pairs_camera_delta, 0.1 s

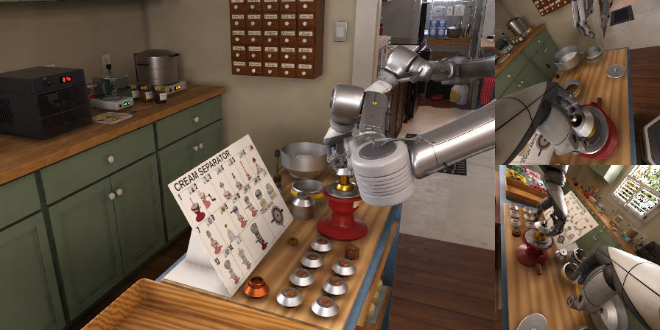R 396 -125 1464, 2 94 35, -97 11 -23, 30, tips 15 28 134, 26 74 135, 7 74 136, -11 43 71. L 278 14 1278, 20 96 20, 24 15 -96, 52, tips 13 -16 134, 26 -85 135, 7 -84 135, -11 -47 60. Base. Camera 679, -2 -93 -35

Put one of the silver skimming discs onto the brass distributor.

R: position x=+0 y=+0 z=+0 grip=+1 thumb thumb_x=+0 thumb_y=+0 thumb_z=+0 index index_x=+0 index_y=+0 index_z=+0 middle middle_x=+0 middle_y=+1 middle_z=-1 ring ring_x=+0 ring_y=+0 ring_z=-1 | L: position x=+0 y=+2 z=+1 rotation rx=+2.5 ry=-1.2 rz=+2.9 grip=-15 thumb thumb_x=+0 thumb_y=-22 thumb_z=-4 index index_x=-1 index_y=+12 index_z=-2 middle middle_x=+0 middle_y=+10 middle_z=-3 ring ring_x=+0 ring_y=+1 ring_z=+0 | base forward=+0 left=+0 turn_left=+0.0
